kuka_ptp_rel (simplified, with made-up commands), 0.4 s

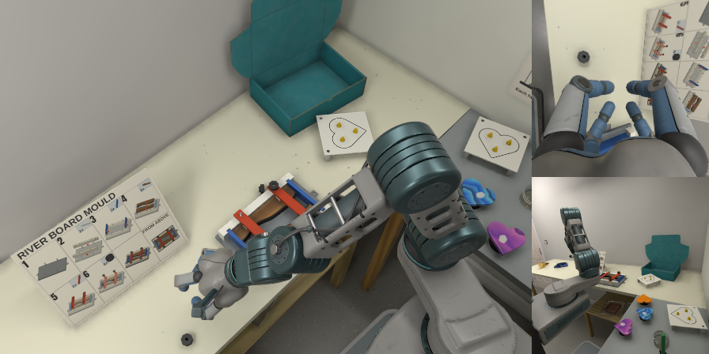R joints 21 -89 21 124 18 4 96, 479 315 105, 47 34 -82, 77 -61 19, 36, tips 0 -27 158, 27 0 158, 0 28 158, -27 0 158. Torso joints 524. Base. Camera 110 435 1049, 43 -35 -83, -65 -76 -1

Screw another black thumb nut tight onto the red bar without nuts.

PTP_REL {A1 -7.61, A2 10.61, A3 3.77, A4 -13.36, A5 -7.86, A6 21.70, A7 -9.69}
GRIP(35.6)
